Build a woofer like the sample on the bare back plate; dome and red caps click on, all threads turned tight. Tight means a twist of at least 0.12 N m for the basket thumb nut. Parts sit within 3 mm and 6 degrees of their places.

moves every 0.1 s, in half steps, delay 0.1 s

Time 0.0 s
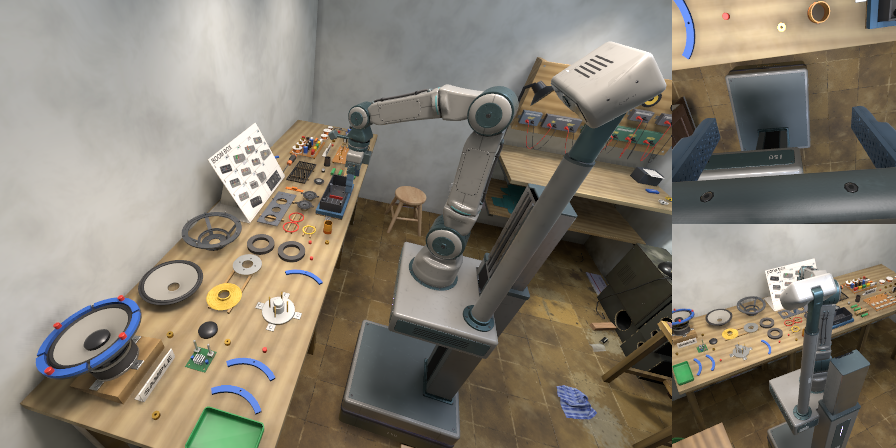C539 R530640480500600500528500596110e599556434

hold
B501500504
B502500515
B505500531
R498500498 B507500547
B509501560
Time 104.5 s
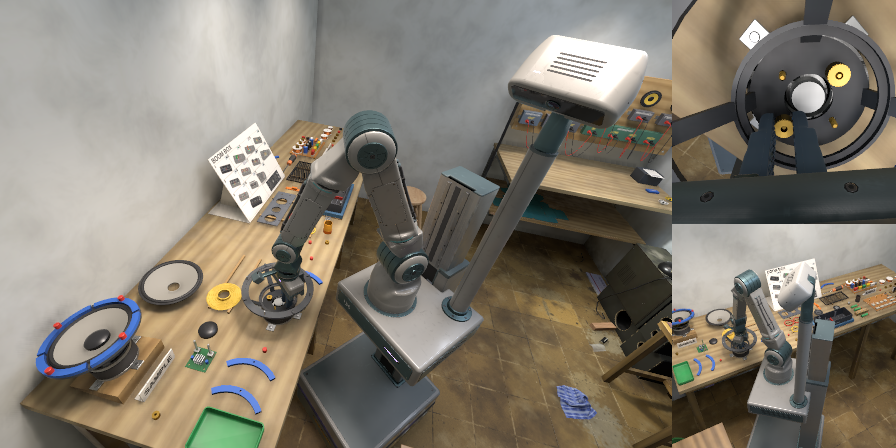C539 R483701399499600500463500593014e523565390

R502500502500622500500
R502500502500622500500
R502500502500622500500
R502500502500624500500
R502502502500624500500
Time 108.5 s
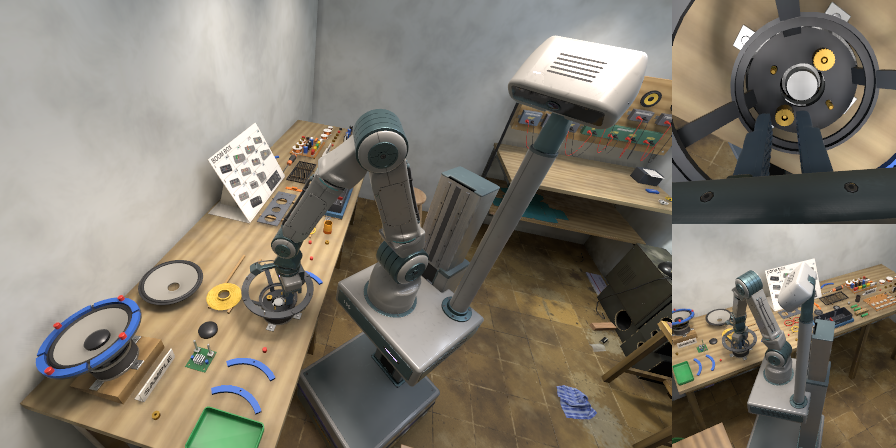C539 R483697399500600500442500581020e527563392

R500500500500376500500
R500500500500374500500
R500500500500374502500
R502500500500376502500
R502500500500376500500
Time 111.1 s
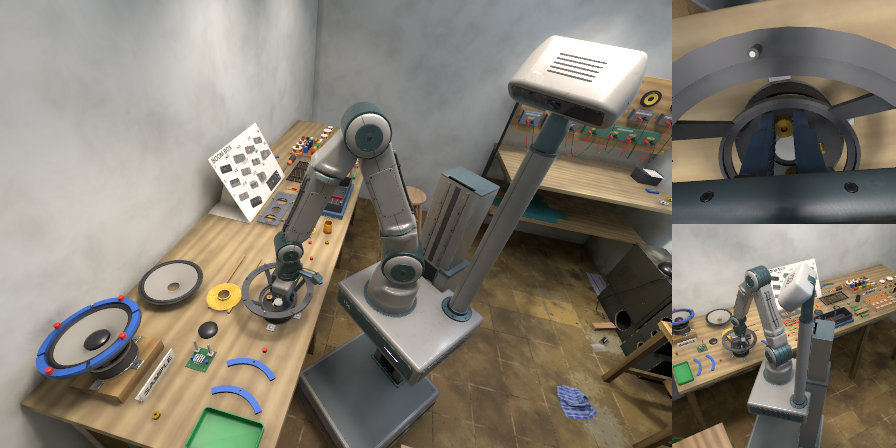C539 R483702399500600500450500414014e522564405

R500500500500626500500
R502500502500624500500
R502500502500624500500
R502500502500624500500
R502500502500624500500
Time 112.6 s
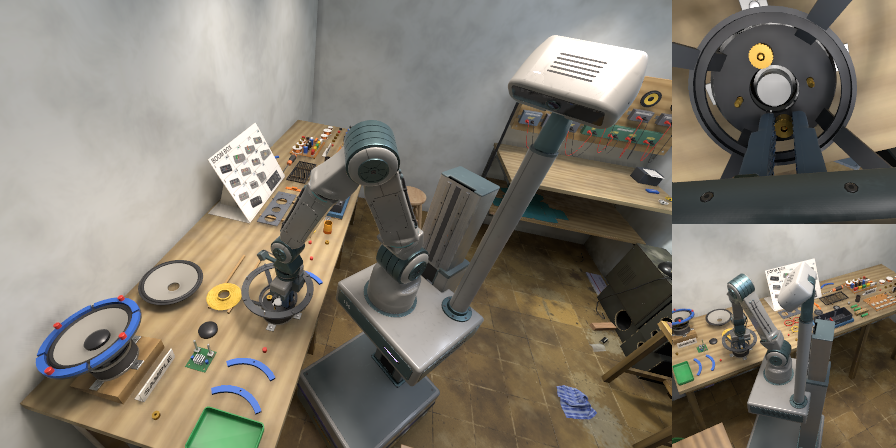C539 R483702399500600500561500580014e523567380

R502502502500624500500
R502502502500624500500e500518448
R502502502500624500500
R502502502500626500500
R502502502500626500500
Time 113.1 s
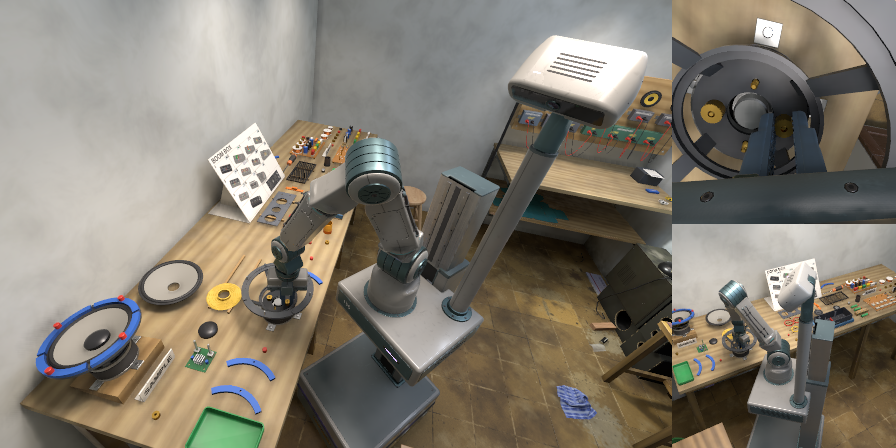C539 R483702399500600500599500484014e523571368

R502502502500624500500
R502502502502624500500
R502502502502626500500e499540436
R502502502502626500500
R502502504502624500500
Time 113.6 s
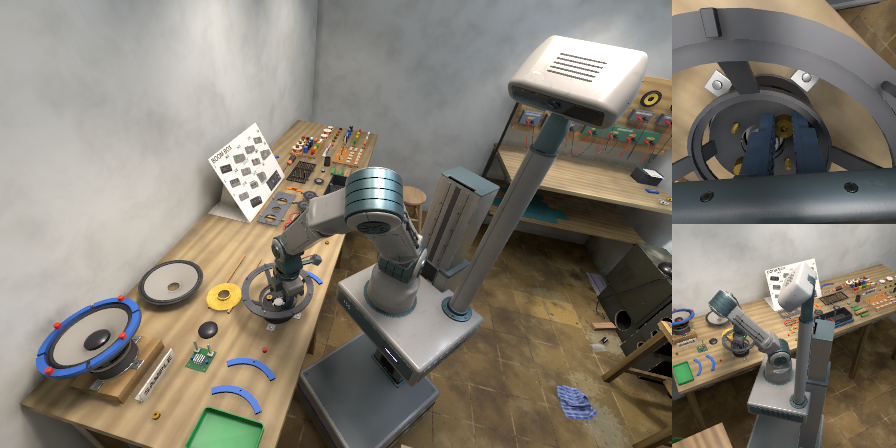C539 R483702399500600500532500405014e524579353

R502502504502598500510
R502502504502554500506
hold
hold
R500490500500472500500
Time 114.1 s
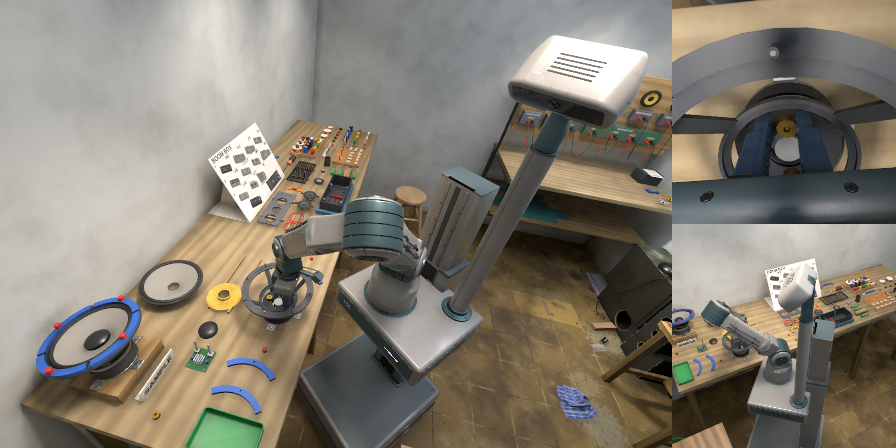C539 R483702399500600500476500403020e523584348

R500474500500426500500
R500468502500390500500
R500480500500378498500e516456555
R498494500500376498500e506464555
R498500500500374498500
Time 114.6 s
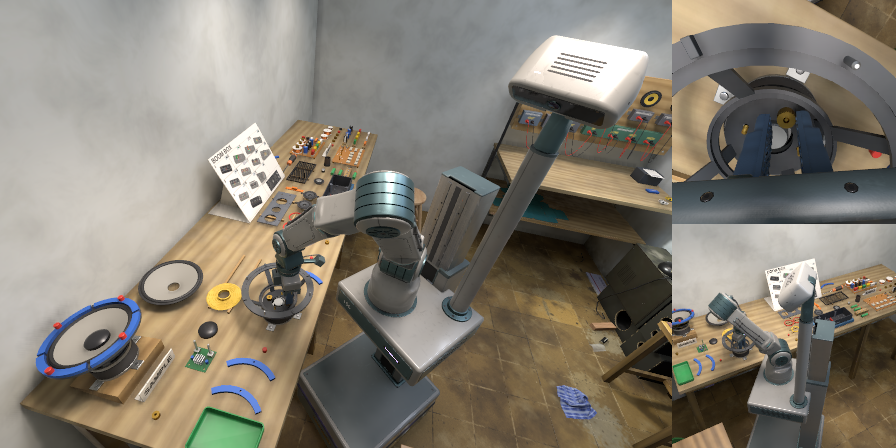C539 R483697399500600500549500413020e527574359

R500500500500374500500
R500500500500376500500
R500500500500376500500
R500500500500376500500
R500500500500376500500
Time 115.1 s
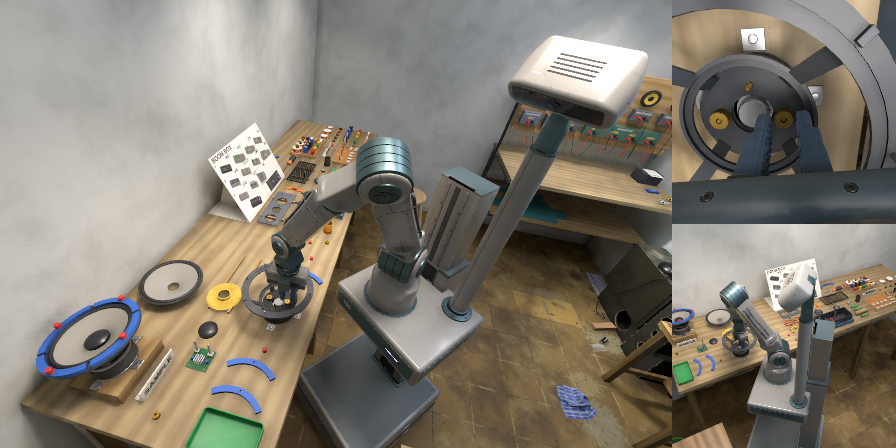C539 R483697399500600500600500503020e528567374

R500500498500376498500
R500500498500376498500
R498500500500376500500
R500500500500376500500
R500500498500376500500
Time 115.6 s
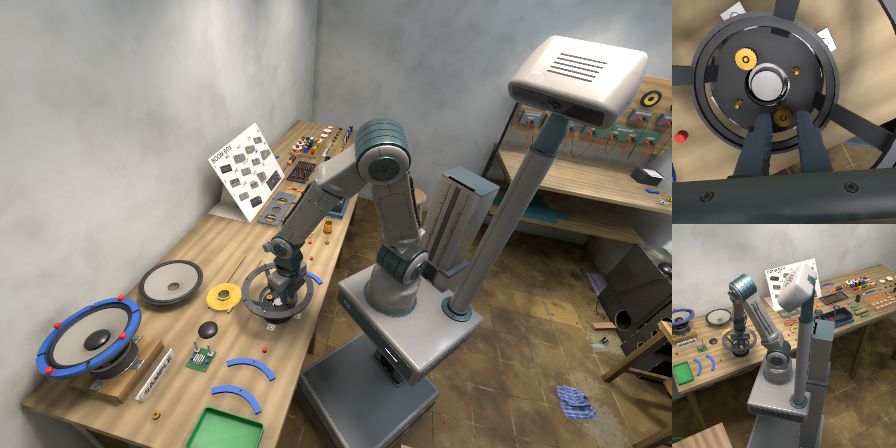C539 R483697399500600500545500590020e527564385

R500500498500376500500e500494526
R502500500500376500500
R502500500500374500500
R500498500500374500500
R500498500500376500500
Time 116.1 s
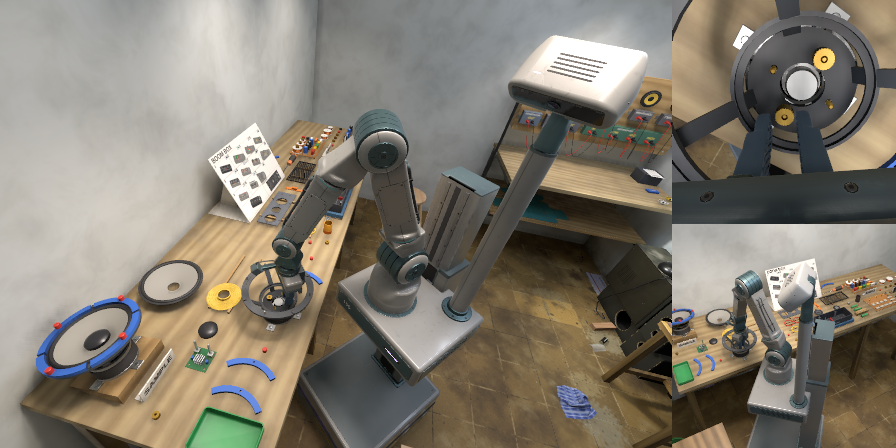C539 R483697399500600500441500581020e527563393

R500500500502376500500
R502500500502376500500
R500500500500376500500
R500500500500376500500
R500500500500376500500
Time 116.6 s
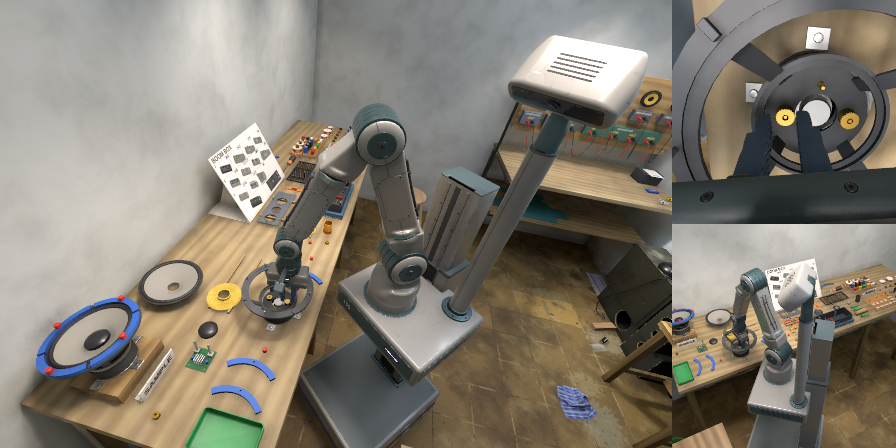C539 R483697399500600500401500486020e527562399

R500500500500374500500
R500500502500376500500
R500500502500376500500e499500516
R500500500500376500500
R500510498500400500500
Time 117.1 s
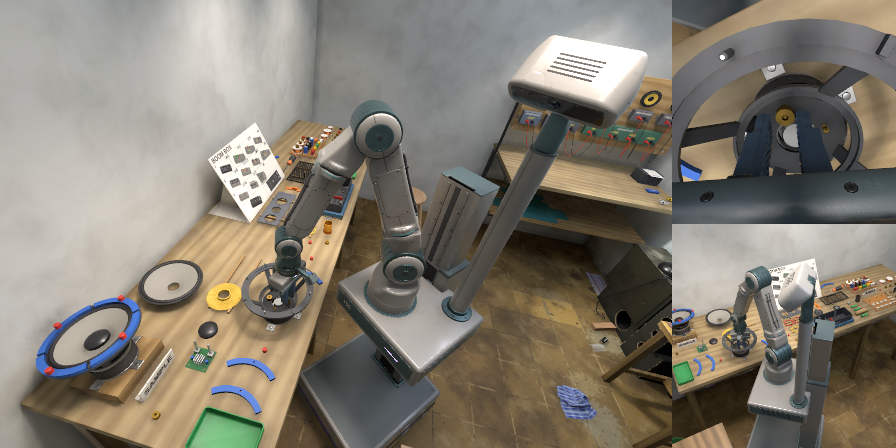C539 R483697399500600500466500406020e527562405

R500526500500446500500e472512520
R500530500e469514514
R500518500e481508509
hold
hold
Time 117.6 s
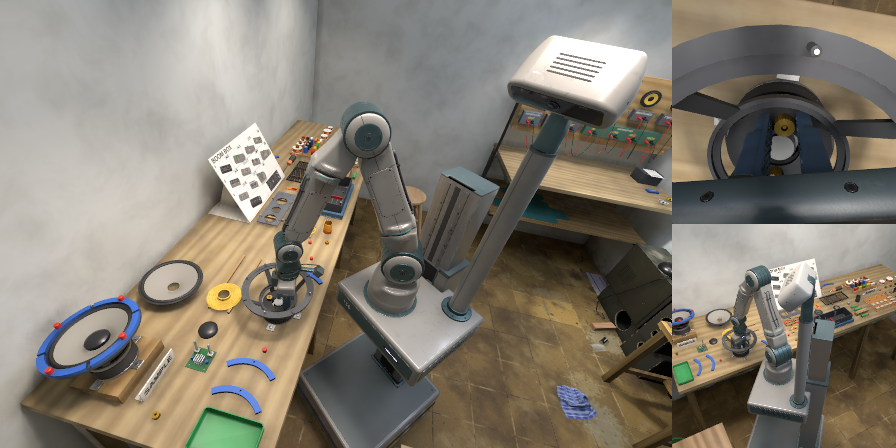C539 R483702399500600500500500400020e522564407

R500500500
R500500500500500500480
hold
hold
hold
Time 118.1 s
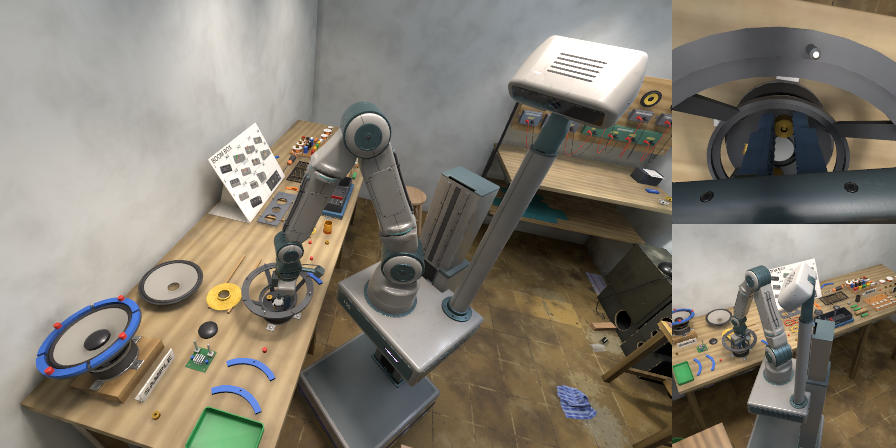C539 R484702399500600500500500400014e522564407

R500500500500508500500
R500500500500550500500e500500498
R500500500500594500500
R500500500500618500500
R500500500500624500500
R500500500500626500500
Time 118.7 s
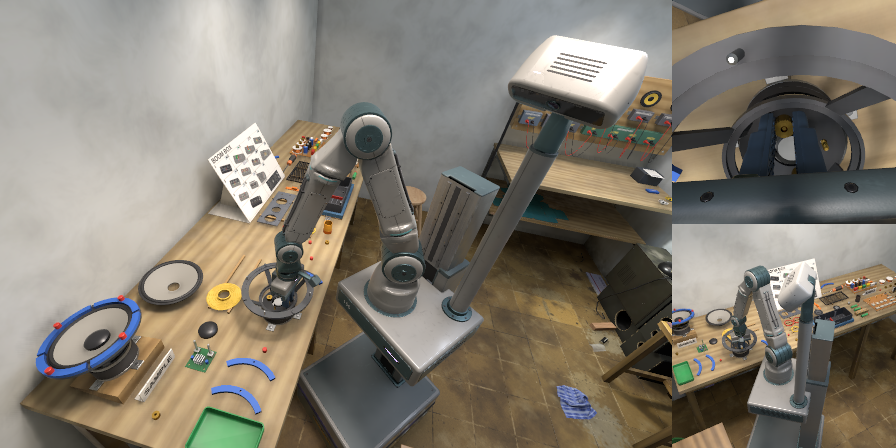C539 R483702399500600500441500420014e522564404

R500500502500626500500
R502500502500624500500
R502500502500624500500
R502500502500624500500
R502500502500624498500
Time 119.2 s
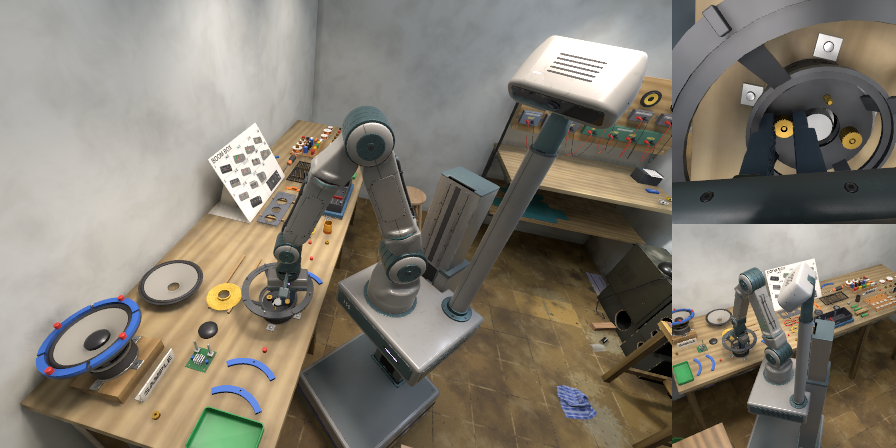C539 R483702399499600500401499515014e522564396

R502500502500626498500
R502500502500626500500
R502502502500624500500
R502502502500624500500e501506460
R502502502500624500500
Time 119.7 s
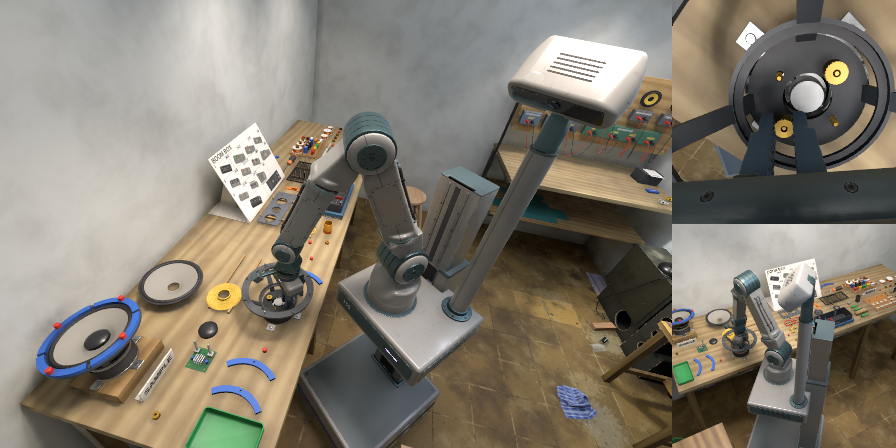C539 R483702399499600500467500595014e523565388

R502502502500626500500
R502502502500626500500
R502502502500624500500
R502502502500624500500
R502502502500624500500
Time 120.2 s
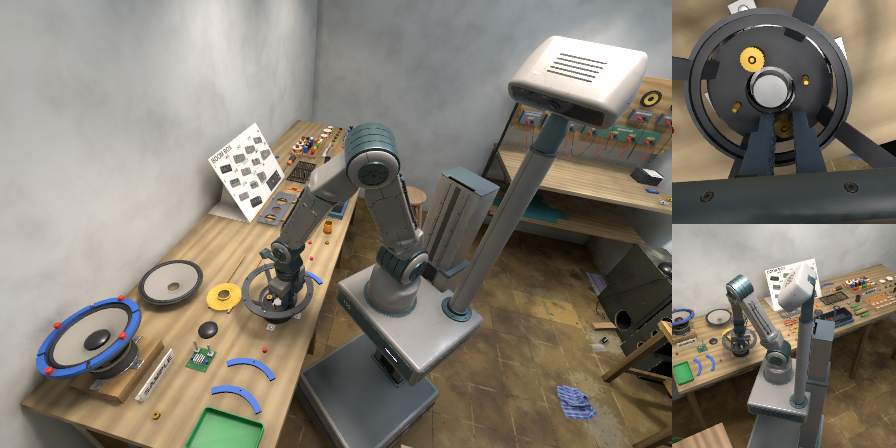C539 R483702399500600500568500573014e523568378

R502502502500624500500e498518448
R502502502500624500500
R502502502500626500500
R502502502500626500500
R502502502500626500500
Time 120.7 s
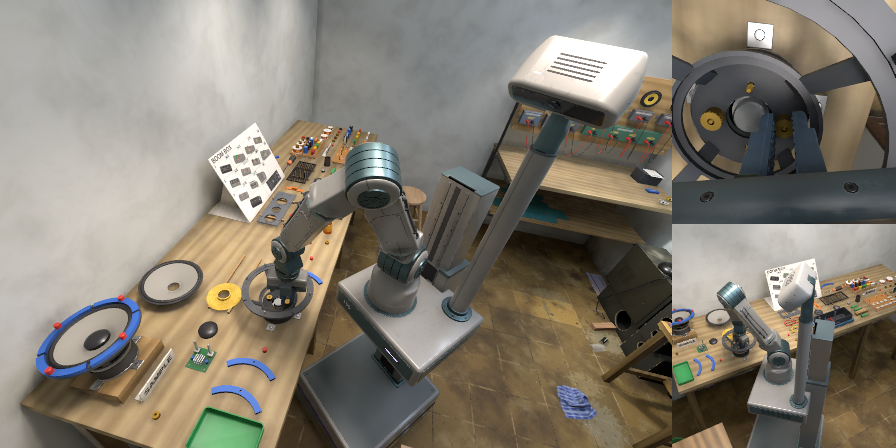C539 R483702399500600500596500473014e523572365

R502502502500624500500e499534438
R502502502502624500500
R502502502502624500500
R502502502502626500500
R502502504502618500510
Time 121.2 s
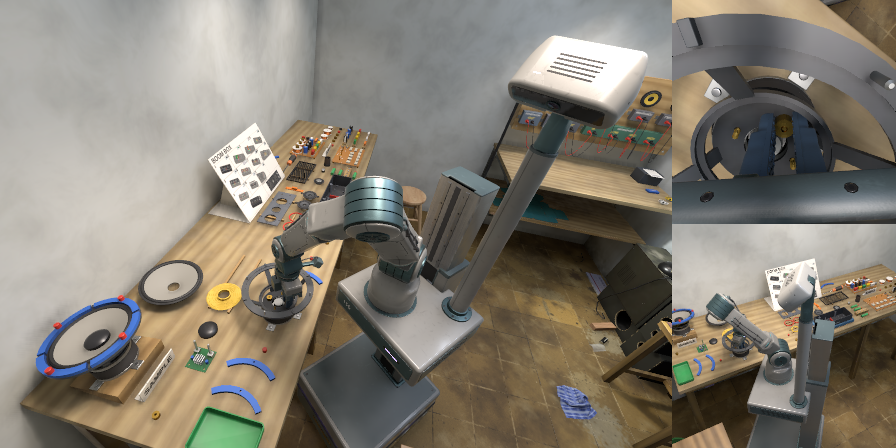C539 R483702399500600500522500402014e523581351

R502502504502576500506
R502502502500532500500
R500500500500506500500
R500498500500492500500
R500482500502450500500
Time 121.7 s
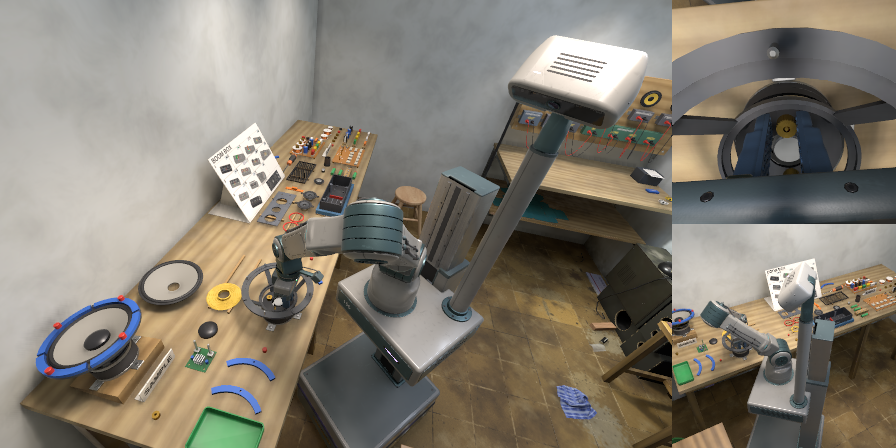C539 R483702399500600500477500403020e523584347

R500468500500406498500
R500472502500380498500
R500488502500376500500
R500498500500376500500e505462559
R500498500500376500500
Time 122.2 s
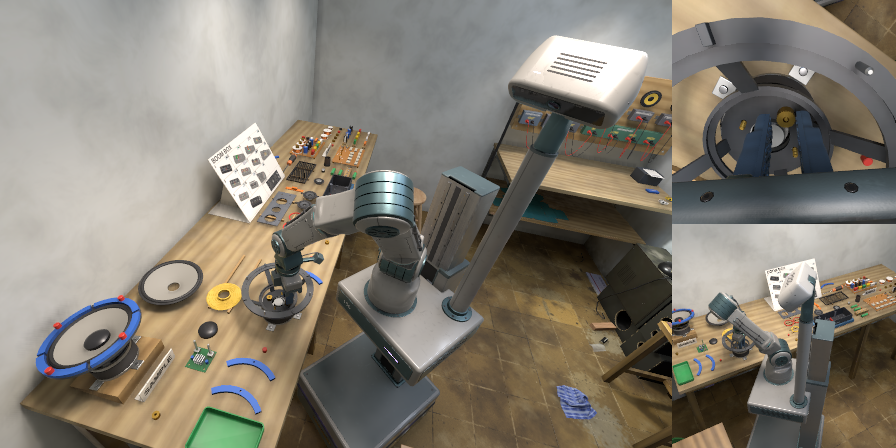C539 R483697399500600500558500418020e528573361

R498500500500374498500
R498500500500376500500
R500500500500376500500
R500498498500376500500
R500500498500376498500
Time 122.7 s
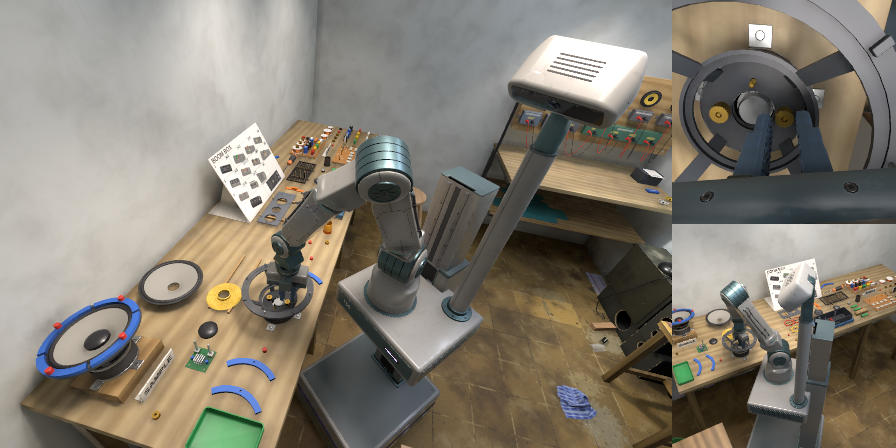C539 R483697399499600500599500513020e528566375

R498500500500376498500
R500500500500374500500
R500500500500374500500
R502500498500376500500
R500500498500376500500e500494528
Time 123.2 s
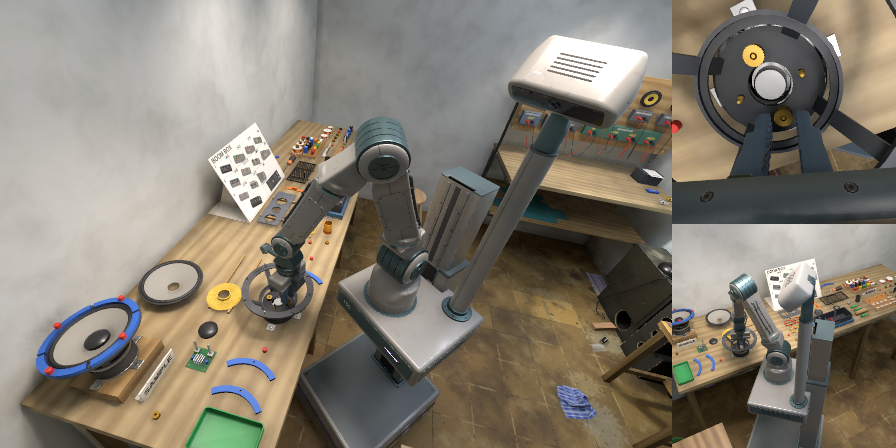C539 R483697399500600500534500594020e527564386

R500500500500376500500
R502500500500376498500
R500500500500376500500
R500498500500376500500
R502500500500376500500
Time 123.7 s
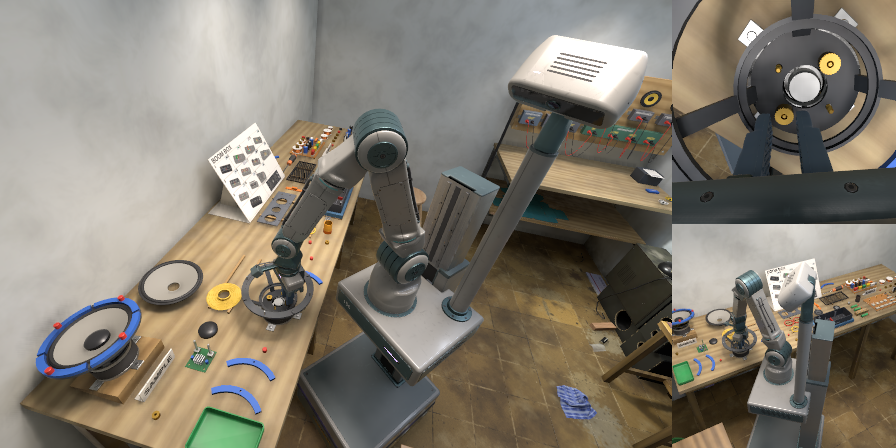C539 R483697399500600500433500574020e527563393

R500500500500376500500
R500500500500376500500
R500498500500374500500
R502500500500374500500
R500500500500376500500
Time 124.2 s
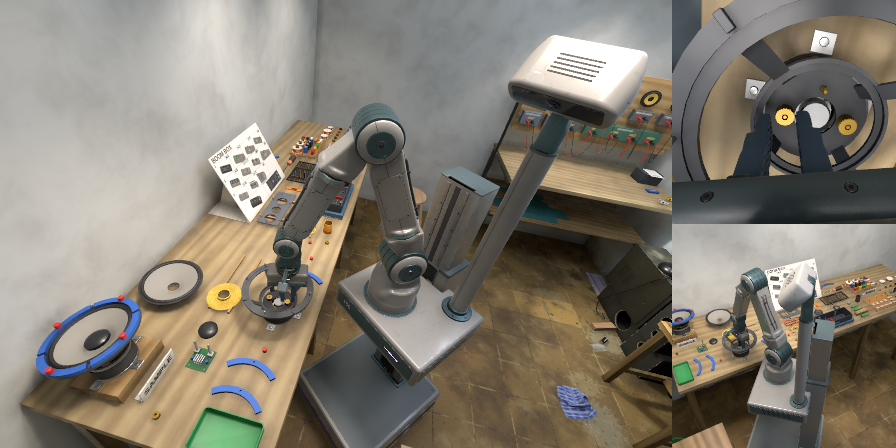C539 R483697399500600500403500475020e527562400

R500500500500376500500e501500516
R500500500500376500500
R500500500500376502500
R500502502500384502500
R500518502500424500500
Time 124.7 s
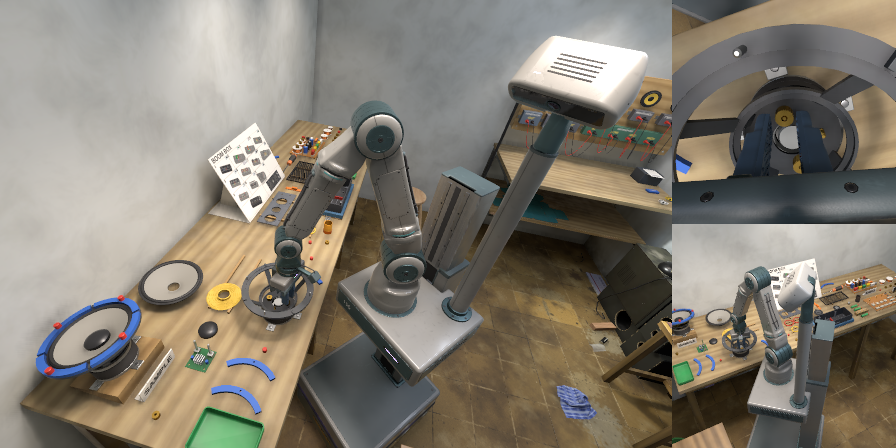C539 R483697399500600500476500403020e527562405

R500534500500468500500e463516515
R500528498500494500500
hold
hold
R500500500
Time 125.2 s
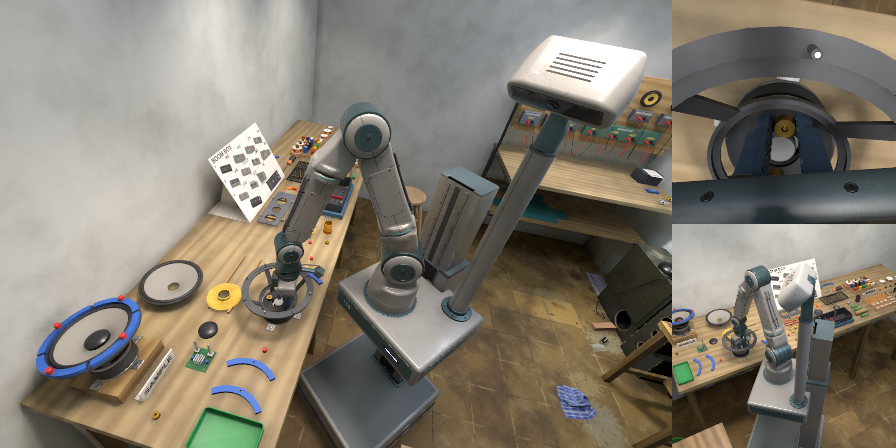C539 R484702399500600500500500400020e522564407

hold
hold
R500500500500500500480
hold
hold
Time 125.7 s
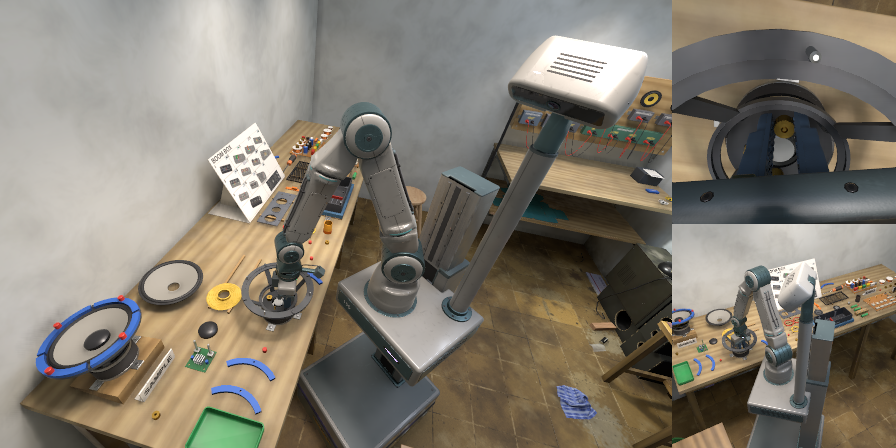C539 R484702399500600500500500400014e522564407

hold
R498500500500508500500
R498500500500546500500e498500500
R500500500500588500500
R500500500500612500500
R500500500500618500500
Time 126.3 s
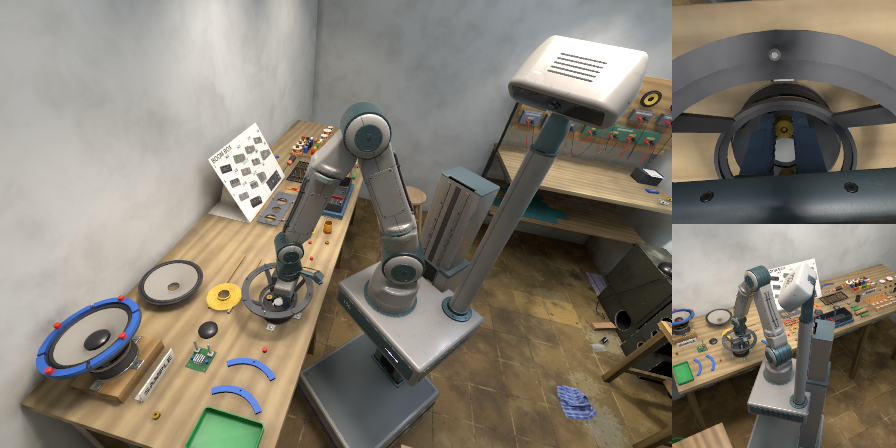C539 R484702399500600500461500408014e522564405

R500500502500618500500
R500500502500620500500
R500500502500620500500
R502500502500618500500
R502500502500618500500
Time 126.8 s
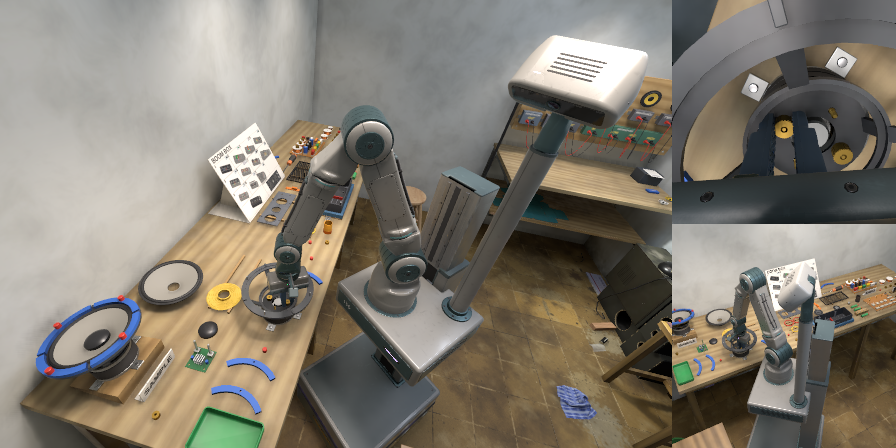C539 R483702399500600500401500486014e522564398

R502500502500614500500
R502500502500588500500
R502500502500560500500
R504500502500542500500
R504500502500540500500
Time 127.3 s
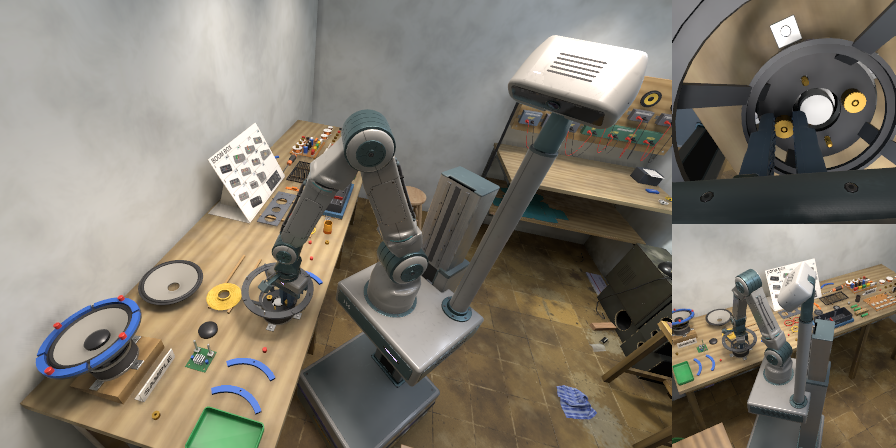C539 R483702399500600500419500559014e522565393

R504500502500538500500
R504500502500544500500
R504500502500568500500e500504474
R504502502500598500500
R504502502500614498500
